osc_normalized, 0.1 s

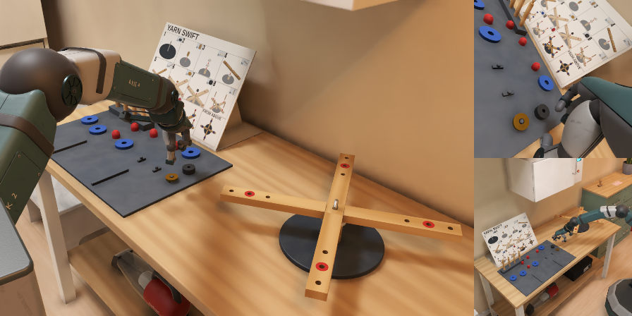R 512 -564 85, 0 0 -100, 61 -79 0, 26, tips 16 19 107, 16 75 107, 6 44 75. Base. Camera -381 -89 655, 70 -51 -49, -58 -81 1

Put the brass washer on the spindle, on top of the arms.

[0.043, 0.015, -0.028, 0.003, 0.002, 0.018, 0.46, 0.000, 0.000, 0.000, 0.000, 0.000, 0.000, 0.000, 0.000, 0.000, 0.000, 0.000, 0.000]
